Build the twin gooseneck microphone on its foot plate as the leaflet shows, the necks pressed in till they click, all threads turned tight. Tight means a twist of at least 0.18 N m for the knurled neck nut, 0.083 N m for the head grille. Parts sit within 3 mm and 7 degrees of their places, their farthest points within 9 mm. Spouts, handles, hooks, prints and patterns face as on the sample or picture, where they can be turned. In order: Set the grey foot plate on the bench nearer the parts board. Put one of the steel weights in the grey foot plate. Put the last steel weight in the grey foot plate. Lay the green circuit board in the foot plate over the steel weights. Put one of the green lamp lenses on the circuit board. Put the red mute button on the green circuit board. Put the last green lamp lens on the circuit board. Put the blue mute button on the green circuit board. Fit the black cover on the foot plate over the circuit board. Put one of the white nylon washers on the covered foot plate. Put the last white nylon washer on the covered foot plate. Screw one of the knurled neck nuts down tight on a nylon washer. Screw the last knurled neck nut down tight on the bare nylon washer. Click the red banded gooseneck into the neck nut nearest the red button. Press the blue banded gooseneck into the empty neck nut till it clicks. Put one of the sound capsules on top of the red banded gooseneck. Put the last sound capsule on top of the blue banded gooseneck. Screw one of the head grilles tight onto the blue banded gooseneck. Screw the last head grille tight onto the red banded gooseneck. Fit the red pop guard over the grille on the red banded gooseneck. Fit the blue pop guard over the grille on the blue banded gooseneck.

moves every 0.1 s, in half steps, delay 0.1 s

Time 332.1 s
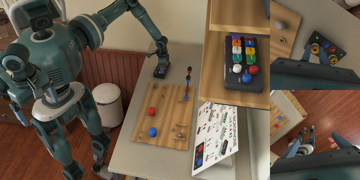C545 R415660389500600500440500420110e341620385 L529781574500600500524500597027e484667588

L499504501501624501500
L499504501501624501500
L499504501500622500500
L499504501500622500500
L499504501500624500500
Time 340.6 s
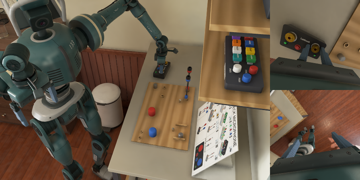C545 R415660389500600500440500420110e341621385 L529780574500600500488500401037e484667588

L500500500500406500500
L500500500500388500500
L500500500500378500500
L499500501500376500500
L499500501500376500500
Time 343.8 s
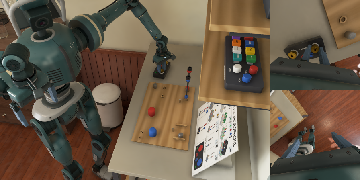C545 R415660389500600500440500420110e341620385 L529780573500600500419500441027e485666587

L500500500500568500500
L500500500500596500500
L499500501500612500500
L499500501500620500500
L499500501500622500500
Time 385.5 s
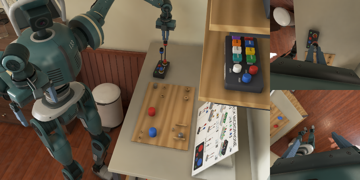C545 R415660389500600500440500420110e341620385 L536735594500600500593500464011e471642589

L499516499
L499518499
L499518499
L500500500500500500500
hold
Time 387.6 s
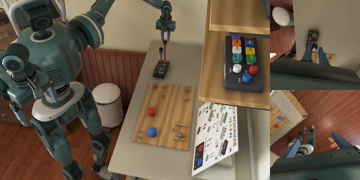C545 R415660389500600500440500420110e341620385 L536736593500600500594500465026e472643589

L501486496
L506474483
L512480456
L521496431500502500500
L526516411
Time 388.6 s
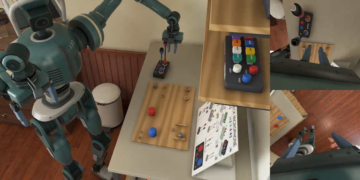C545 R415660389500600500440500420110e341620385 L544740561499600500593501463026e483652585

L508528415
L502522435e514596506
Re501498501 L502518446e499636510
L504520445e497660494
L502528429500500500500
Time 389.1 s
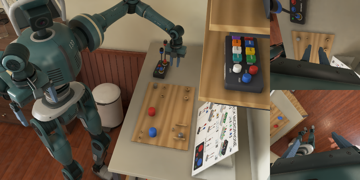C545 R415660389500600500440500420110e341620385 L545747541500600500593500462026e486683586

L505530401
L502534390500504500500
L499536390
L496536393
L495536394500502500500
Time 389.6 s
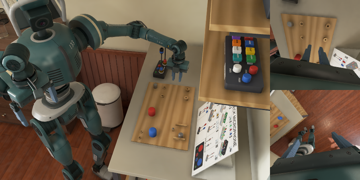C545 R415660389500600500440500420110e341620385 L545756516500600500592500461026e493707567

L494536395
L491536393499502499500
L486536394499502499500e508538415
L482536395e504536414
L478536397500502500500
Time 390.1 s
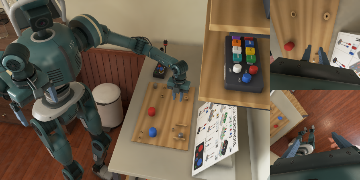C545 R415660389500600500440500420110e341620385 L543765488500600500591500459026e496718545

L474536398
L472540403499502499500
L474544413
L481542439
L488536466
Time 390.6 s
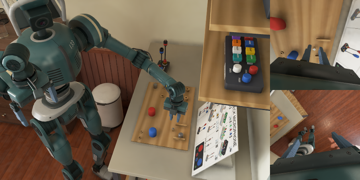C545 R415660389500600500440500420110e341620385 L536776463500600500591500458026e495722526

L496522487
hold
hold
L500500500
L500502500
L500510500
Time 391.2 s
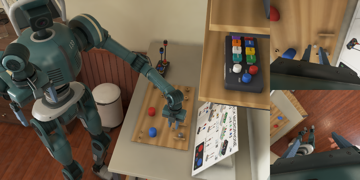C545 R415660389500600500440500420110e341620385 L535779460500600500591500458026e495723524

L500520503501502501500
L500526503
L500524500
L500516500
L500506500
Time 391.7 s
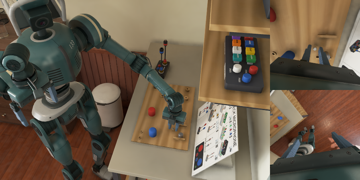C545 R415660389500600500440500420110e341620385 L535785460500600500590500457026e494724523

hold
L500500500500500500474
hold
hold
hold
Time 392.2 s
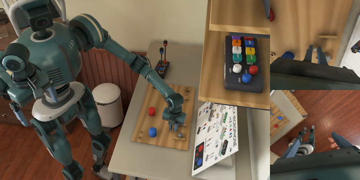C545 R415660389500600500440500420110e341620385 L535785460500600500590500457012e494724523

hold
hold
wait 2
L500482506e499502507
L499460516
L499444544
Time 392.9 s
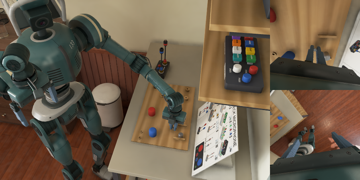C545 R415660389500600500440500420110e341620385 L535781462500600500590500457011e494724525

L496440572500502500500
L495442593
L494448603
L494452606501502501500e491474600
L494452606501504501500e485468598
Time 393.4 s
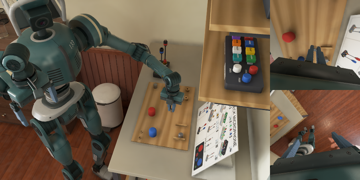C545 R415660389500600500440500420110e341620385 L534766485501600500590499456011e494719549

L494452606e484458596
L495452608499502501500e482446598
L495454608499502501500
L495454605501504501500
L496458592
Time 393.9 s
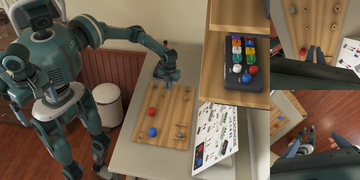C545 R415660389500600500440500420110e341620385 L532754514500600500588500453011e489703575

L496462581
L496468572500502500500
L498474557
L497480537500502500500e510328499
L499484530e504366487
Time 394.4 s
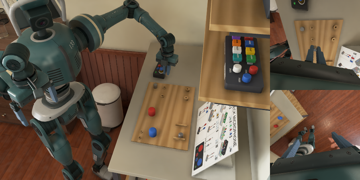C545 R415660389500600500440500420110e341620385 L531746530500600500587500451011e487668585

L500484534e493408490
L499484538e487434493
L499482541500502500500e483446497
L498472562
L496458589500502500500
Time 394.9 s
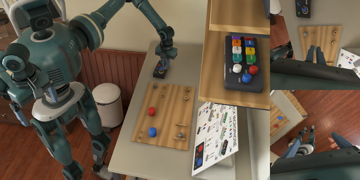C545 R415660389500600500440500420110e341620385 L531741541500600500587500451011e483648584

L495452605500502500500
L494452606
L495458605503504500500
L495466599
L496486575
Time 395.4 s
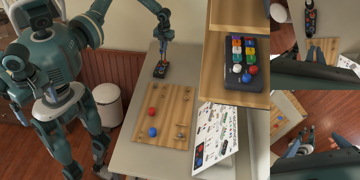C545 R415660389500600500440500420110e341620385 L530730568501600500586499449011e469635587

L498506548501502501500
L497512523
L499506507
hold
hold
L499502499
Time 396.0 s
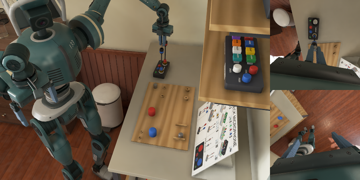C545 R415660389500600500440500420110e341620385 L529731575500600500586500448011e467636588

L496502496
L493502493
L494504494
L499508499
L500510500
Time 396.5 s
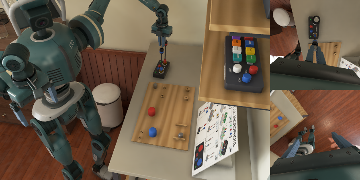C545 R415660389500600500440500420110e341620385 L528732574500600500586500448011e467636588

L500512500
L500512500
L500510500
L499510501
L499514501
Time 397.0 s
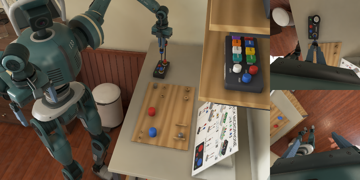C545 R414660389500600500440500420110e341620385 L528734574500600500586500448011e468637588

L501502501
hold
hold
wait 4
L497502500
hold
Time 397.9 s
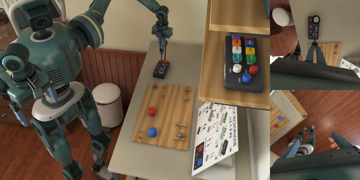C545 R415660389500600500440500420110e341620385 L528734574500600500586500448011e468637588

L499506501
L500510500
L500514500
L499518501
L501502501500500500500
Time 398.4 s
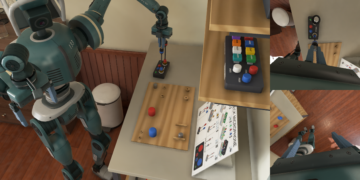C545 R414660389500600500440500420110e341620385 L528734574501600500586500448011e468637588

hold
hold
hold
hold
hold
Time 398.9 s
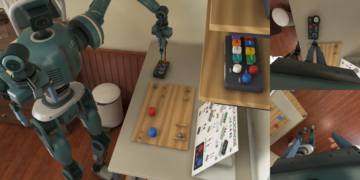C545 R415660389500600500440500420110e341620385 L528734574501600500586500448011e468637588

hold
L497500500
L499496501499500501500
hold
L501496504
L500500503
L500504500
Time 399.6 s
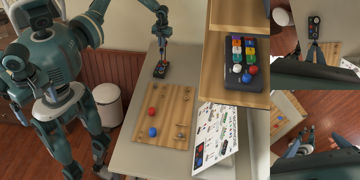C545 R415660389500600500440500420110e341620385 L528733575500600500586500448011e468637588

L500510497
L499512499
L500512500
L500512500
L500514500
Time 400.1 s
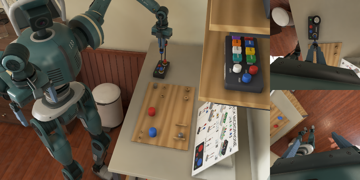C545 R414660389500600500440500420110e341620385 L528735574500600500586500448011e469638588

L500516500
L500516500
L500516500
L500518500
L501502501
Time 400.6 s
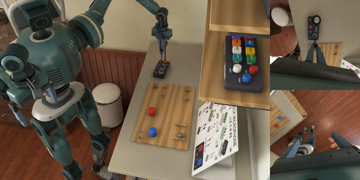C545 R414660389500600500440500420110e341620385 L528736574501600500586499449011e469638588

L500502500
hold
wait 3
L500504500
L500508500
L500510500
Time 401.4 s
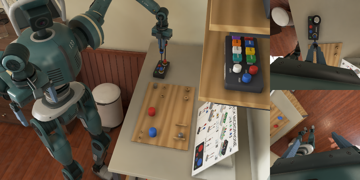C545 R415660389500600500440500420110e341620385 L528736574500600500586500448011e469638588

L500514500
hold
hold
L500510500
L500504500500500500515
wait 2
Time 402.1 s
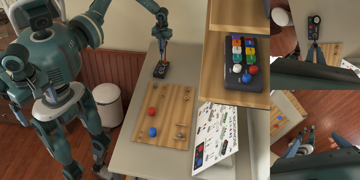C545 R415660389500600500440500420110e341620385 L528736574501600500586500448016e469638588

hold
L497500503
L496488499500496503500
L496478490500492500514
L490490473500480500500
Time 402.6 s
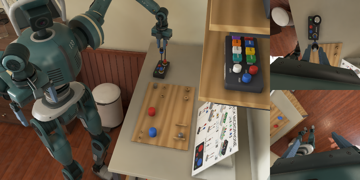C545 R415660389500600500440500420110e341620385 L528735574500600500587500450026e468637588

L483516458500468500500
L480546444500458500500
L477568438500452500500
L474582438500452500500
L476586442499454499500
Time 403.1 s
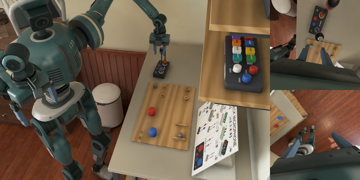C545 R415660389500600500440500420110e341620385 L523744561500600500598500482040e476638584

L480592446497458500500
L481594451499460501500
L481596456500464500500
L484592462500468500500
L489574475500476500500
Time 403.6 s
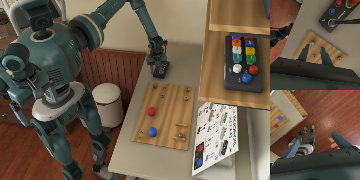C545 R415660389500600500440500420110e341620385 L518769548500600500599500517040e486660585

L494552486499486499500
L497526494500494497500
L500508497
hold
L500500500
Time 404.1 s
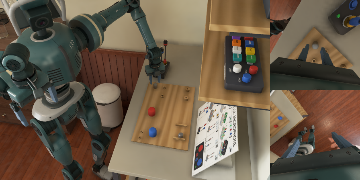C545 R415660389500600500440500420110e341620385 L517778545500600500597500526040e486669586

L500502500
L501514501
L503528500
L503536500
L500534500
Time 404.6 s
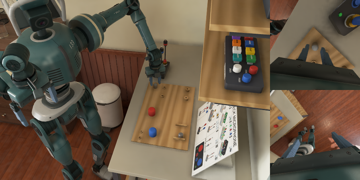C545 R415660389500600500440500420110e341620385 L517783545500600500597500526040e485675587

L500520500
hold
hold
L500500500500500500477
hold
